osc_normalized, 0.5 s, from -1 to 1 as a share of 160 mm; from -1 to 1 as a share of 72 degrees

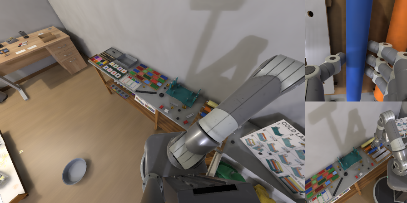R 305 -436 38, 8 -7 -99, 72 -69 11, 38, tips 0 -32 176, 30 29 179, 0 29 179, -30 29 179. Base. Camera 9 151 897, 54 -4 -84, -8 -100 0

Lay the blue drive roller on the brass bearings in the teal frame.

[-0.001, 0.000, 0.075, 0.000, 0.000, 0.000, 0.76, 0.000, 0.166, -0.059, 0.000, -0.110, -0.029, 0.000, -0.106, -0.029, 0.000, -0.107, -0.029, 0.000, 0.000, 0.000]
